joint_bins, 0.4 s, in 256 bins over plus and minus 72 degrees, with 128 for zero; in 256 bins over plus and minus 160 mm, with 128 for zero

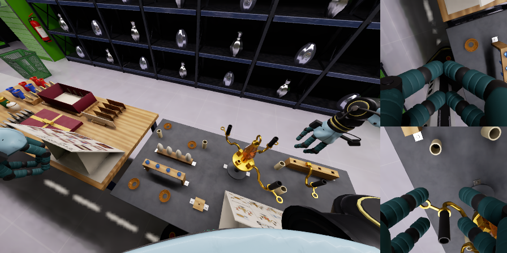R joints 55 109 -72 102 -75 67 37, 333 -539 266, 10 11 -99, -70 72 1, 30, tips 18 -23 131, 19 23 131, -19 23 131, -19 -23 131. L joints 104 93 -85 126 -79 105 -14, 340 370 399, 0 0 -100, 67 -75 0, 0, tips 19 6 130, 19 -7 131, -19 -4 130, -19 9 131. Torso joints 820. Base. Head -10 50. Camera 127 -14 735, 63 -11 -77, -17 -98 0

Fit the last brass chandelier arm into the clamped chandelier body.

123 141 112 128 129 104 181 68 128 128 128 128 128 128 128 128 128 128 128 128 128 128 128 128 128 128 128 0 128 128 128 128 128 128 128 128 128 128 128 128 129 128 128 128 128 128
